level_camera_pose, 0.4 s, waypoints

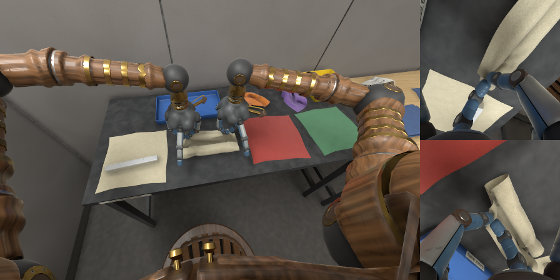R 91 568 462, 0 100 0, -92 0 -39, 0, tips 0 -5 175, 140 0 161, 0 14 176, -140 0 161. L -105 569 430, 0 100 -1, 100 0 -6, 0, tips 0 5 176, 141 0 160, -1 -13 174, -139 0 161. Base. Head -10 54. Camera 654, 0 81 58, 100 0 0
R523642365500600500408500461000t500500500i500500500m500500500r500500500 L474642357500600499600500494000t500500500i500500500m500500500r500500500 B500500500 E500500

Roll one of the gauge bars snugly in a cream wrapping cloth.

R524642360500600499405500469000t500512492i499500501m501485491r500500501 L475642352500600499600500503000t500488492m500512493r499500499
